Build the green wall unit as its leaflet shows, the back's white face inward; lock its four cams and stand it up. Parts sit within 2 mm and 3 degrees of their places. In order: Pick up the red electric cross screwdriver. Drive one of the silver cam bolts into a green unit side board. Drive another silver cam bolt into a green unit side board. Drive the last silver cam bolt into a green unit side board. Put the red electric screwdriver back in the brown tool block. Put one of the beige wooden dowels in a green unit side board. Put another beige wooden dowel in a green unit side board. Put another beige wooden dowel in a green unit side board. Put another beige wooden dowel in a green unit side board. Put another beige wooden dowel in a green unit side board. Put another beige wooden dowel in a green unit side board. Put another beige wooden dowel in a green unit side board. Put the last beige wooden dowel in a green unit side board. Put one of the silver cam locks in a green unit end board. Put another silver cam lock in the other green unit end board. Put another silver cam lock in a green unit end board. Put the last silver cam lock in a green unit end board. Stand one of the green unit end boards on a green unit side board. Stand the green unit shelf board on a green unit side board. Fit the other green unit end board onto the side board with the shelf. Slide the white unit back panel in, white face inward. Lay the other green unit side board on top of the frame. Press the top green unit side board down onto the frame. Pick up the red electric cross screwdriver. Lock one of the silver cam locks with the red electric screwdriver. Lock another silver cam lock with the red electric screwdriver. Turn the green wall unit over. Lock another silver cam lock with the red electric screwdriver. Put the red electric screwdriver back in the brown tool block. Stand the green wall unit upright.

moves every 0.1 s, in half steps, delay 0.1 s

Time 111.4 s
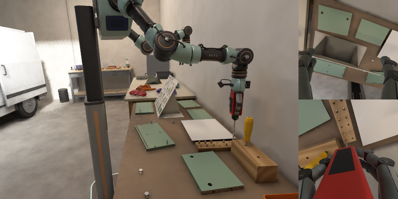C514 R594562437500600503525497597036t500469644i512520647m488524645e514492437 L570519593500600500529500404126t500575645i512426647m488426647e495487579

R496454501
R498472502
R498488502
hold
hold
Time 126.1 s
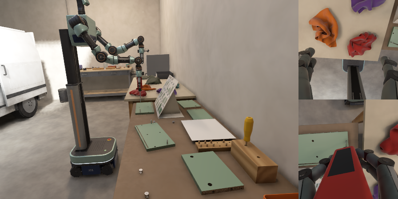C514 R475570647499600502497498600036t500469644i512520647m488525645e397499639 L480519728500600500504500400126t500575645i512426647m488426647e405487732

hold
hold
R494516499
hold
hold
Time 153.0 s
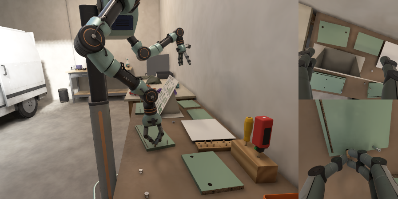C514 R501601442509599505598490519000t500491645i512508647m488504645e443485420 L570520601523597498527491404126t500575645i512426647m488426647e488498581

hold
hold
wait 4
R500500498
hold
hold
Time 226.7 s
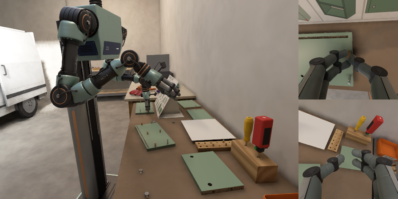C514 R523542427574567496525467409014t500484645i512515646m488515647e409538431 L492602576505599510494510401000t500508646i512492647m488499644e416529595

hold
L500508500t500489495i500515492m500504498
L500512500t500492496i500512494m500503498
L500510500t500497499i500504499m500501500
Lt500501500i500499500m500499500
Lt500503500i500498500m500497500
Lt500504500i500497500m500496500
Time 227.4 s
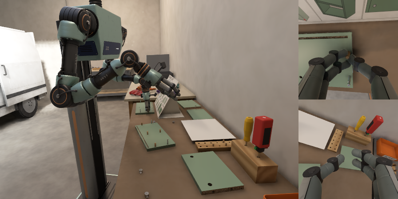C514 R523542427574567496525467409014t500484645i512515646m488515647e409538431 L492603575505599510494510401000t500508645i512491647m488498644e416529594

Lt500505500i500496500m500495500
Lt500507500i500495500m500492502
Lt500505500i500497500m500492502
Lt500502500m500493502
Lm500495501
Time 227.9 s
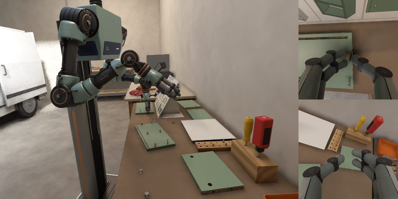C514 R523542427574567496525467409014t500484645i512515646m488515647e409538431 L492604576505599510494510401010t500516645i512486647m488491645e416529594

L498496501
L498484501
L498470501
L500464500
L501470502498500501500
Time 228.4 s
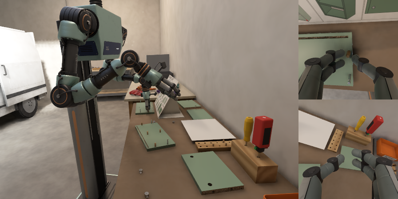C514 R523542427574567496525467409014t500484645i512515646m488515647e409538431 L492601576505599510494510401013t500515645i512485647m488486646e416528595

L502484510493502503500
L505496517489502504500
L506502521488500507500
L505502519488498507500
L503508512
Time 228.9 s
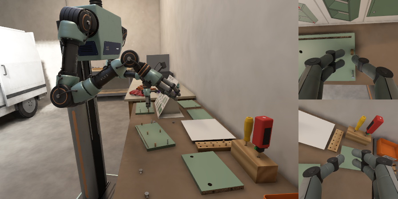C514 R523542427574567496525467409014t500484645i512515646m488515647e409538431 L493597578502600504493504400013t500515645i512485647m488486646e421524608

L499516503
L499520496
L497520499
L499526503t500503502
L500526506t500505503
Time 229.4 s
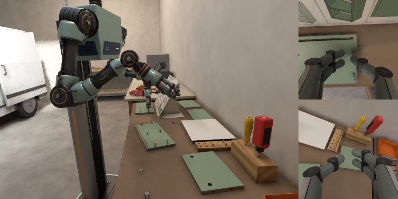C514 R523542427574567496525467409014t500484645i512515646m488515647e409538431 L494600579500600500494500400009t500512643i512485647m488486646e423523610

L498522507t500506503
Lt500508504
Lt500509505
L499520509503500501500t500511506
L499516509t500512506
L499498509t500513506
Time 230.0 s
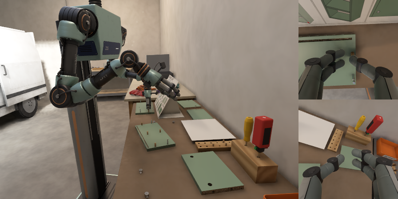C514 R523542427574567496525467409014t500484645i512515646m488515647e409538431 L494601578501600499493499400008t500510642i512485647m488486646e423524610

L498476507t500513506
L499452503t500511504
L498434501t500499499
L497438499t500494497
L497450499t500493497
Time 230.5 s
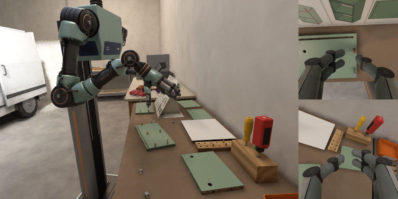C514 R524542427574567496525467409014t500484645i512515646m488515647e409538431 L494592580500600500494500400021t500523649i512485647m488486646e425518618

L497470499t500495498
hold
hold
hold
B501497498
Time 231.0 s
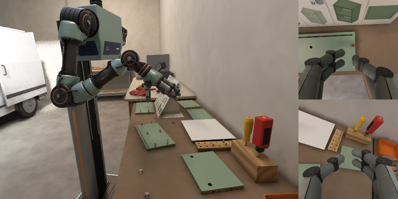C514 R523542427574567496525467409014t500484645i512515646m488515647e409538431 L494585580500600500494500400013t500516645i512485647m488486646e429514623

B504489493
B508476485
B512464477
B515453471
B517446466
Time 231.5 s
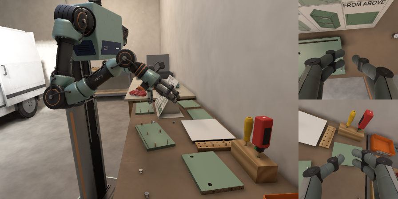C514 R520541411574567492520466408014t500484645i512515646m488515647e407538421 L498586565500600500489500401013t500516645i512485647m488486646e434514613

B518440462
B518439462
B518439462
B517445465
B515452469
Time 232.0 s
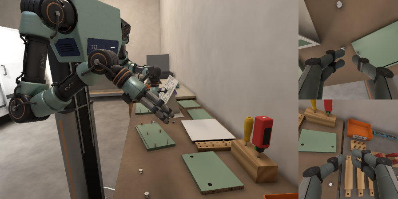C514 R507542364572567482508467406014t500484645i512515646m488515647e397538392 L506585519500600500475500403013t500516645i512485647m488486646e449514578

B513461475
B509473483
B505486490
hold
hold
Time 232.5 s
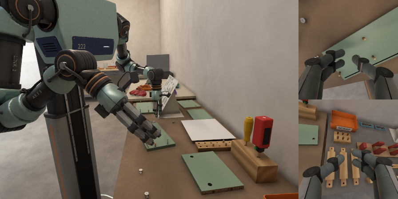C514 R497542341571567478501467406014t500484645i512515646m488515647e388538375 L508585496500600501468501405013t500516645i512485647m488486646e456514556

hold
hold
hold
hold
hold
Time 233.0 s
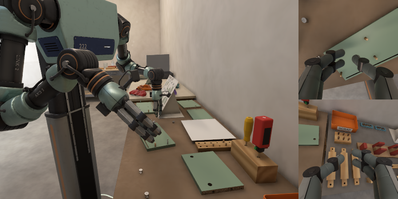C514 R498542342570567477501467406014t500484645i512515646m488515647e389538375 L508585497500600500468500405013t500516645i512485647m488486646e456514556

hold
hold
L520502483
L542504462497500500500
L560506443496498498500
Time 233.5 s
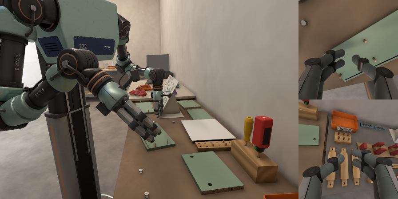C514 R498542343570567477501467406014t500484645i512515646m488515647e389538375 L511586495500600500469500405013t500516645i512485647m488486646e456517554

L570506436496498498500
L575508430
L575508430498500501500
L576506427
L572506430
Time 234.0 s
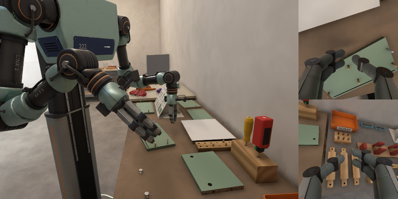C514 R498542342570567477501467406014t500484645i512515646m488515647e389538375 L530588477500600497469497405013t500516645i512485647m488486646e462536525

L572506430
L572506430
L572506430502500499500
L572506430
L574506428502500499500
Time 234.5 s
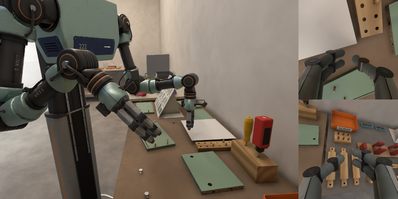C514 R498542342570567477501467406014t500484645i512515646m488515647e388538375 L549591457499600498469498405013t500516645i512485647m488486646e477540497

L571506431
L570504429503502498500
L564504435
L544514455
L521524477500500497500
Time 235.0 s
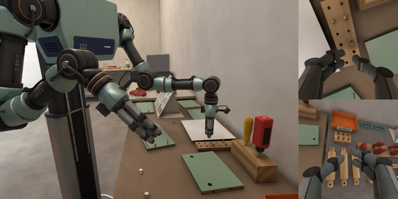C514 R498542342570567477501467406014t500484645i512515646m488515647e388538375 L568593439500600500468500405013t500516645i512485647m488486646e496531477

L505518494
L500504500
hold
hold
hold
L498512501
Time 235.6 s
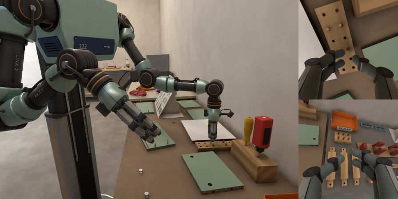C514 R498542342570567477501467406014t500484645i512515646m488515647e388538375 L569596437501600500468500405013t500516645i512485647m488486646e499528474

L498524504
L498526504498498501500
L497524502
L498520501500500500500
L498516501
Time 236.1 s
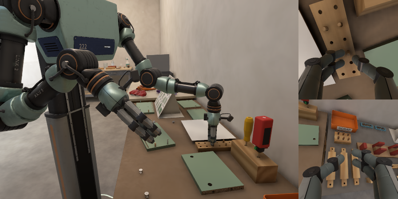C514 R498542342570567477501467406014t500484645i512515646m488515647e388538375 L569602437500600500469500405013t500516645i512485647m488486646e500528474

L498508501
hold
hold
Lt500496500i500504500m500503500
Li500505500m500504500
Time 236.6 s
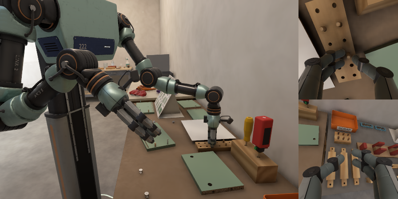C514 R498542342570567477501467406014t500484645i512515646m488515647e388538375 L569604437500600500469500405013t500516645i512486647m488486646e501527473

Lt500495500
Lt500495500i500505500m500504500
Lt500495500i500505500m500504500
Lt500495500i500505500m500504500
Lt500501500i500500499m500504500
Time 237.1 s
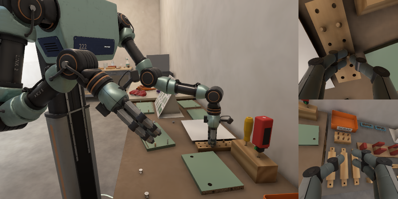C514 R498542342570567477501467406014t500484645i512515646m488515647e388538375 L569604437500600500469500405003t500510646i512491647m488491646e501527473

Lt500498499i500502499m500500499
Lt500494497i500505498m500502499
Lt500490496i500509497m500505498
Lt500488495i500511496m500507497
hold
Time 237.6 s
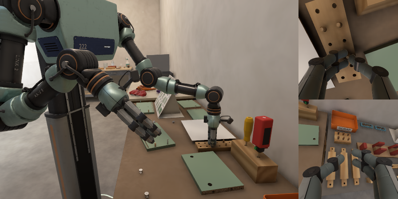C514 R498542342570567477501467406014t500484645i512515646m488515647e388538375 L569604437500600500469500405000t500508645i512491647m488494645e501527473

L497500502i500512495
L497492502
L497486502
L498486501t500491496
hold
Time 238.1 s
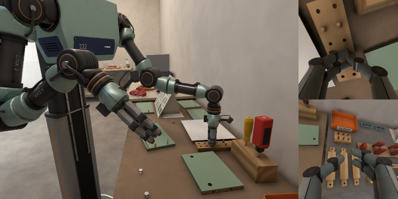C514 R498542342570567477501467406014t500484645i512515646m488515647e388538375 L569602437500600500469500405000t500507645i512491647m488497644e500528474

Lt500495498i500510497m500501500
L498498501t500498499i500507498m500498501
hold
Li500507497
L498496501t500496498
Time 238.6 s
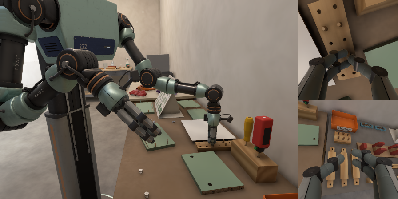C514 R498542342570567477501467406014t500484645i512515646m488515647e388538375 L569602437500600500469500405000t500508645i512491647m488496645e500528474

L498480501
L498464504
L492458523495500494500
L484464546492500486500
L475474571489498478500t500495498
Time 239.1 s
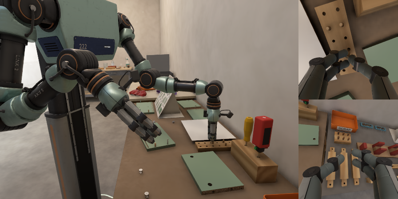C514 R498542342570567477501467406014t500484645i512515646m488515647e388538375 L569596439502600499469499405000t500508645i512491647m488496645e497530476

L470482584485498473500t500493497i500508496m500502499
L464486593485500469500t500492497i500509496
L464486593485500469500t500491496i500510495m500503498
L470486577488500474500t500491496i500511496m500504499
L479490553491500482500t500491496i500512495m500504499
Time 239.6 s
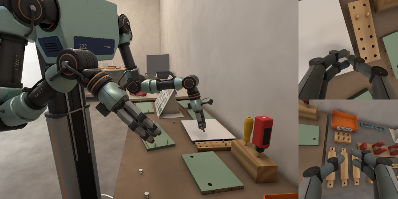C514 R498542342570567477501467406014t500484645i512515646m488515647e388538375 L562591460526596486469495405000t500507645i512491647m488497644e476539505

L487494527495502489500t500493497i500511496m500502500
L494498509t500496498i500508496m500499500
Lt500497499i500507497m500498500
hold
hold
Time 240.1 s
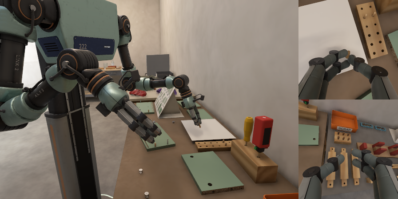C514 R498542342570567477501467406014t500484645i512515646m488515647e389538375 L560589467534592482467494406000t500508645i512491647m488497645e470538517

B494501504
B482501513
B467502522
B455503531
L488492508 B446503536
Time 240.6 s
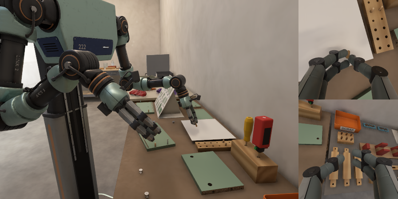C514 R497543348571568480505467406014t500484645i512515646m488515647e385538378 L554590475534593484471494405000t500508645i512491647m488496645e462538522

B440503541
B438503543
B441503542
B443502540
B453502532
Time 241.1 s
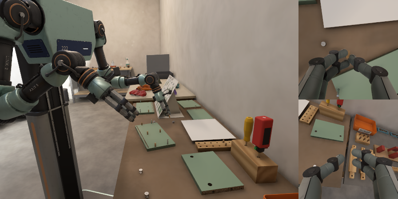C514 R482542376573567490518467408014t500484645i512515646m488515647e369538388 L520589511537592489485494401000t500508645i512491647m488496645e423538543

B463502526
B477502516
B490501508
hold
hold
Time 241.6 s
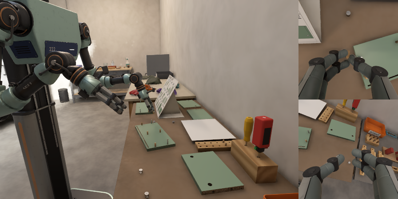C514 R472541390574567496526466409014t500484645i512515646m488515647e359538393 L499589527538592491493493400000t500508645i512491647m488496645e401538551

hold
hold
hold
hold
hold
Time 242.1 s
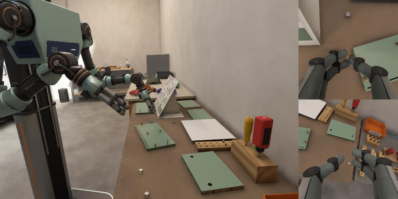C514 R474542390574567496526467409014t500484645i512515646m488515647e359538393 L500589526538592492493494400000t500508645i512491647m488496645e401538551

hold
hold
hold
L495498526501500504500
L492500557505500507500
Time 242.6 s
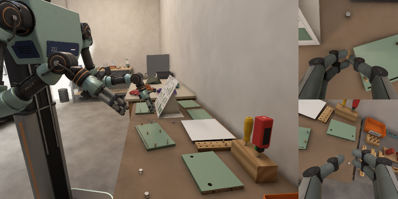C514 R474542390574567497526467409014t500484645i512515646m488515647e359538393 L500589526538592492493494400000t500508645i512491647m488496645e401538551

L490502581506500510500
L490502592505500513500
L490502602506500515500
L489502601508500514500
L489500601507500512500
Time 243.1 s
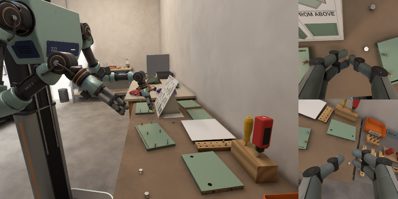C514 R474542390574567497526467409014t500484645i512515646m488515647e359538393 L499590547528596496494498400000t500508645i512491647m488496645e405530569

L488500597507500512500
L487500599507500512500
L487500599507500512500
L487498599507500512500
L487498599507500512500
